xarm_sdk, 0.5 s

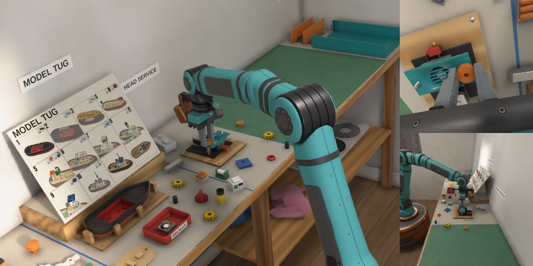R 833 15 65, 0 0 -100, -37 93 0, 24. Camera -713 708 1051, 80 -35 -49, -46 -88 -12
arm.set_servo_cartesian([832.6, 15.0, 65.4, 180.0, 0.1, -158.5])
arm.set_gripper_position(189)

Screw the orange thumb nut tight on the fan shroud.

arm.set_servo_cartesian([832.5, 14.7, 66.0, 180.0, 0.0, -181.9])
arm.set_gripper_position(106)
